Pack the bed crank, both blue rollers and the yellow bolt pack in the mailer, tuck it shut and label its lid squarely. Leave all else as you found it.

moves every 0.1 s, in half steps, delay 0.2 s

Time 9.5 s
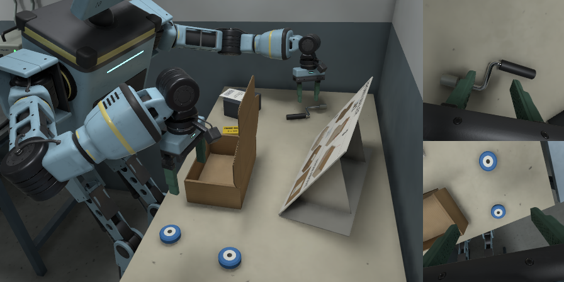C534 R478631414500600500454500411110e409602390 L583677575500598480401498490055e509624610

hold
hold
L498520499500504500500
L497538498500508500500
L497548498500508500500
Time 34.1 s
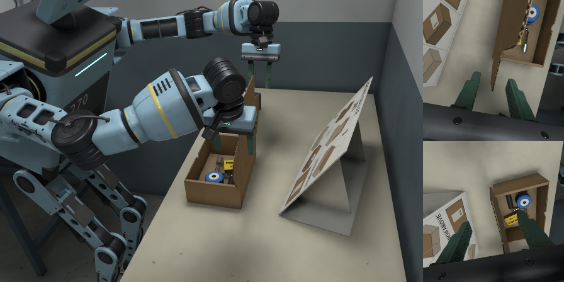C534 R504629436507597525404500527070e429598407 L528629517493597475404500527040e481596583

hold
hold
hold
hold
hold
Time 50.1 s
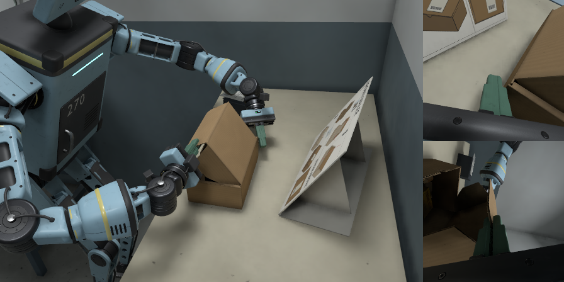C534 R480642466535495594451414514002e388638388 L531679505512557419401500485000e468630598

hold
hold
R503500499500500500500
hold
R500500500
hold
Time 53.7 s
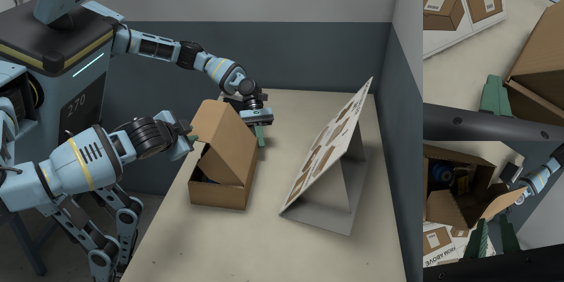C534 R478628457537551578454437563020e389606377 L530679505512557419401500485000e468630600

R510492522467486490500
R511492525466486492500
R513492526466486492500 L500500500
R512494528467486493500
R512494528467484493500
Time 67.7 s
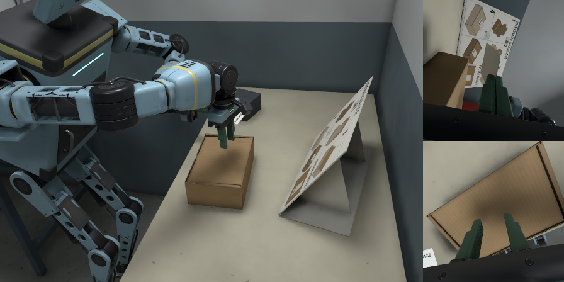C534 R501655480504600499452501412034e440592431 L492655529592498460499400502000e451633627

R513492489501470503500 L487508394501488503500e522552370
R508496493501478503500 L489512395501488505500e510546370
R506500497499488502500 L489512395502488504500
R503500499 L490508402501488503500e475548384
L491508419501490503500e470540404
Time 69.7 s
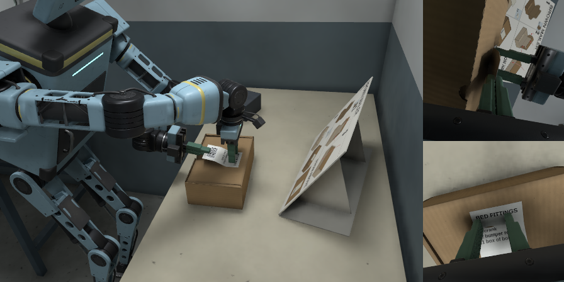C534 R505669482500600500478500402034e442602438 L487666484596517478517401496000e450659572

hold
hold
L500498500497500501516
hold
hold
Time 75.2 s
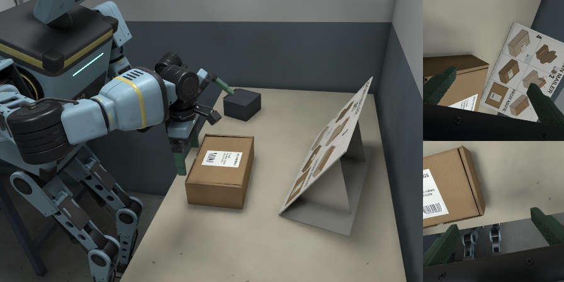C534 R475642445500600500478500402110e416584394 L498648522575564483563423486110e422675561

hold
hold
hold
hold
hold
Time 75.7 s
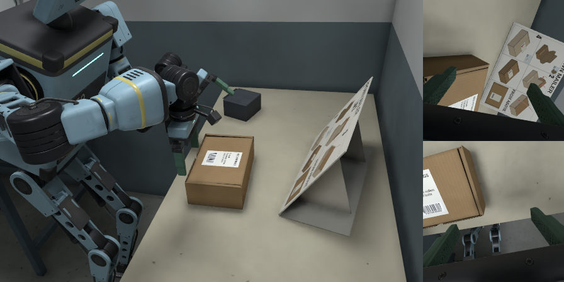C534 R475642445500600500478500402110e416584394 L498648522575564483563423486110e422675561

done
